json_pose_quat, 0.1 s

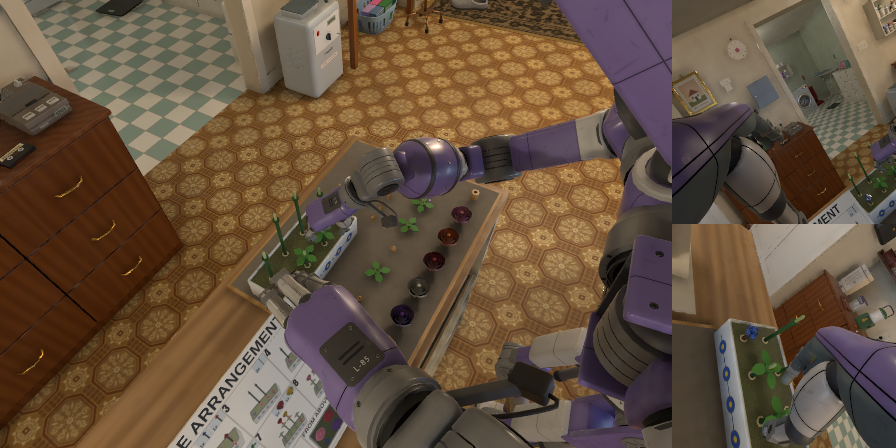R 547 33 156, 17 -20 -96, 76 65 0, 29, tips 15 16 125, 15 78 125, 6 44 72, -10 40 64. L 343 350 501, 40 -27 -88, -83 29 -47, 96, tips 15 12 123, 21 -106 124, 4 -106 125, -13 -107 122. Base. Camera 223 503 909, 33 -52 -78, -88 -46 -7
{"right": {"position": [0.547, 0.033, 0.156], "rotation": [0.121, 0.416, 0.900, -0.057], "gripper": 0.029, "thumb": [0.015, 0.016, 0.125], "index": [0.015, 0.078, 0.125], "middle": [0.006, 0.044, 0.072], "ring": [-0.010, 0.040, 0.064]}, "left": {"position": [0.343, 0.350, 0.501], "rotation": [0.093, -0.548, 0.799, -0.230], "gripper": 0.096, "thumb": [0.015, 0.012, 0.123], "index": [0.021, -0.106, 0.124], "middle": [0.004, -0.106, 0.125], "ring": [-0.013, -0.107, 0.122]}, "base": [0.000, 0.000, 0.000]}

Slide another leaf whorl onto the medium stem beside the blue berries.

{"right": {"position": [0.510, 0.072, 0.147], "rotation": [0.115, 0.416, 0.900, -0.055], "gripper": 0.033, "thumb": [0.015, 0.014, 0.125], "index": [0.015, 0.079, 0.125], "middle": [0.006, 0.044, 0.073], "ring": [-0.010, 0.040, 0.065]}, "left": {"rotation": [0.094, -0.548, 0.799, -0.231]}}
